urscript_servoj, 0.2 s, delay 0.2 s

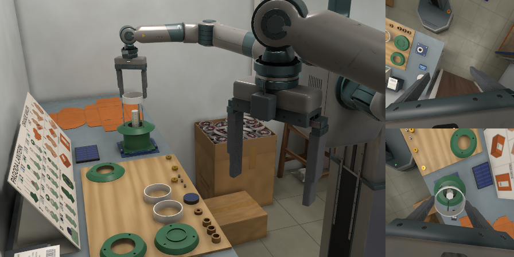R joints 103 72 -103 71 -86 91 -65, 565 -683 255, 0 0 -100, 89 -46 -1, 94. L joints 127 72 -100 106 -72 110 -111, 478 477 438, 0 0 -100, -54 84 0, 128. Torso joints 764. Base. Camera 748 1001 770, -24 -90 -38, -96 27 -2
servoj([1.8036, 1.2653, -1.7998, 1.2363, -1.5006, 1.5886, -1.1273]) # right
rq_move(68) # right
servoj([2.2079, 1.2601, -1.7447, 1.8553, -1.2574, 1.9231, -1.9306]) # left
rq_move(0) # left
set_torso([0.764])
set_base([0.000, 0.000, 0.0000])

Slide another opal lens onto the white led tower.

servoj([1.7474, 1.2669, -1.8589, 1.2441, -1.4797, 1.4753, -1.1260]) # right
rq_move(88) # right
servoj([2.2070, 1.2603, -1.7452, 1.8562, -1.2580, 1.9219, -1.9303]) # left
set_base([0.000, 0.000, 0.0005])
